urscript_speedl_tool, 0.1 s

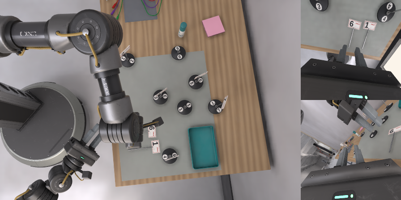R -174 896 36, 62 0 78, 58 68 -46, 22. L -56 927 32, 0 100 1, 7 1 -100, 26. Camera 1037, 0 99 15, 100 0 0

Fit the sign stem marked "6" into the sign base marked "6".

speedl(in_tool([0.000, 0.000, 0.000, 0.00, 0.00, 0.00]), a=5) # right
rq_move(204) # right
speedl(in_tool([-0.005, 0.001, 0.152, 0.00, 0.00, 0.00]), a=5) # left
rq_move(195) # left
